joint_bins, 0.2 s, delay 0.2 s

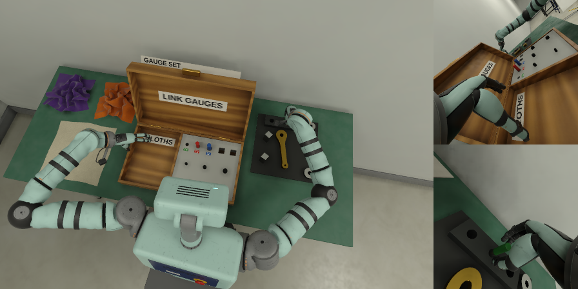R joints 81 60 -46 81 87 -86 58, 687 -257 66, 0 0 -100, 100 7 0, 34, tips 12 16 104, 18 63 105, 3 63 105. L joints 95 133 -83 130 164 -52 -44, 381 329 128, 15 -21 -97, -57 78 -26, 81, tips 13 10 103, 18 -89 104, 3 -90 105. Torso joints 148. Base. Camera 96 -82 1107, 35 9 -93, 25 -97 0

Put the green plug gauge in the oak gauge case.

128 129 128 129 128 128 128 106 128 128 128 128 128 128 128 128 128 128 128 128 128 128 128 128 255 128 128 128 128 128 128 128 128 128 128 128 128 128
